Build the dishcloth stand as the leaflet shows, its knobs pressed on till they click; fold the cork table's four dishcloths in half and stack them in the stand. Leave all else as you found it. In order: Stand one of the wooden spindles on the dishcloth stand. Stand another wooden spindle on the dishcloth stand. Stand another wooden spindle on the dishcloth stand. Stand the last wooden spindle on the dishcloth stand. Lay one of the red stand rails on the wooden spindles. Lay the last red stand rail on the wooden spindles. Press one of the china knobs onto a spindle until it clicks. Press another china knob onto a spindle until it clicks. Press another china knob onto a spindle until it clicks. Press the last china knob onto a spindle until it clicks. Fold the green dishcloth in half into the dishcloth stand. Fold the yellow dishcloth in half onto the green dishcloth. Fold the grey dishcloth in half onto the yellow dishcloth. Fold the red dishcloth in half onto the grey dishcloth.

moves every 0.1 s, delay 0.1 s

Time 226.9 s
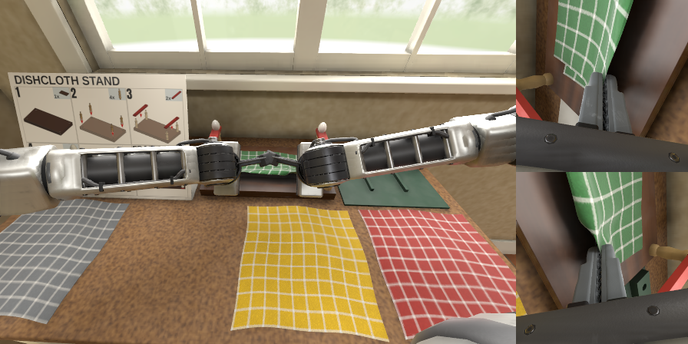C543 R527593347503571571503429571002e595538306 L483593349503571571497571429002e417540281 E482542

hold
R500500500
L500500500
R500500500500500500522 L500500500500500500522
hold
R500499500 L500499500
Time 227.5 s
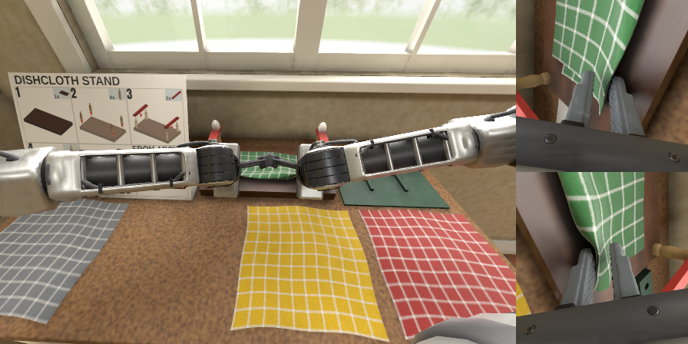C543 R527593347503571570503429571024e595538306 L483594348503571570497571429024e417540281 E482542

hold
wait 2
L500499499
R500497498 L500497497
R500494494 L500495494
R500491490 L500491491
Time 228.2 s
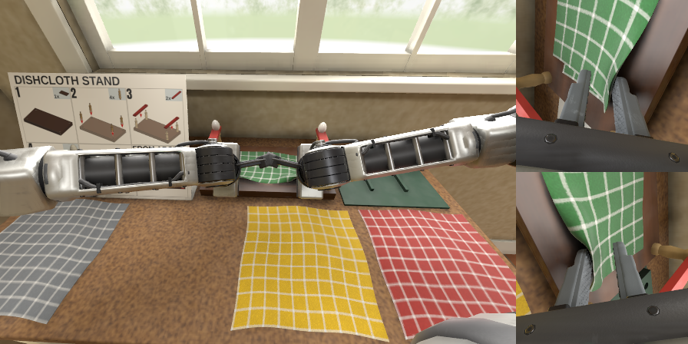C543 R527592346503571571503429571024e596537306 L483592347503571571497571429024e416539280 E482542

R499487488 L499487488
R499482486499500500500 L499482485498500500500
R499479484497500500500 L500478484497500501500
R499477484496500500500 L500477484496500501500
R499477484496500500500 L500477485496500500500
